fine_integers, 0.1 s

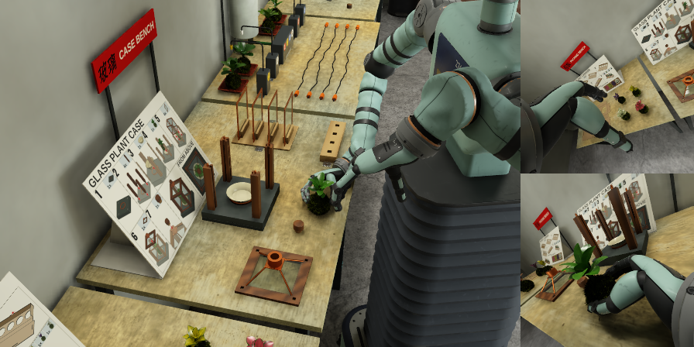R 335 -86 34, 28 91 -31, 96 -29 -1, 46, tips 13 6 105, 18 63 105, 3 67 105. L 353 406 452, 0 0 -100, -100 0 0, 81, tips 13 10 103, 18 -89 104, 3 -89 105. Base. Camera 560 1046 1007, -5 -79 -61, -100 8 -2
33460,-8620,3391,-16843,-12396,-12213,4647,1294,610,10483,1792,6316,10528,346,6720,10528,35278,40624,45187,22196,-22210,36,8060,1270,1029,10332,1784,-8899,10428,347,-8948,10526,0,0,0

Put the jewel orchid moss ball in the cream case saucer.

33451,-8603,3416,-16841,-12398,-12215,3073,1283,1766,10377,1740,5569,10429,345,6266,10426,35290,40612,45187,22192,-22205,32,8060,1270,1029,10332,1784,-8899,10428,347,-8948,10526,0,0,0
